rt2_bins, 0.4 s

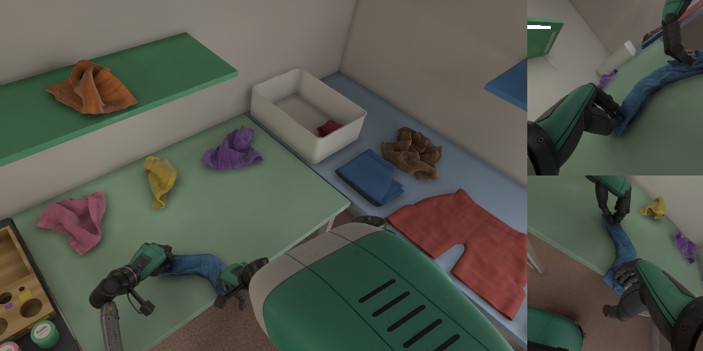R 370 -58 30, -15 1 -99, 99 -5 -15, 57, tips 15 12 124, 21 86 125, 4 83 125, -12 82 122, -28 84 109. L 567 20 20, 15 -49 -86, -27 82 -51, 0, tips 15 -40 124, 21 -53 125, 4 -53 125, -13 -49 122, -28 -50 109. Base. Camera 9 265 1015, 48 -50 -72, -65 -75 9

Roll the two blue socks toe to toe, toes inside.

0 127 127 123 125 77 128 104 128 128 128 128 126 128 128 128 128 128 128 128 128 128 128 127 128 128 128 128 128 255 128 128 128 128 128 128 128 128 128 128 128 128 128 128 128 128 128 128
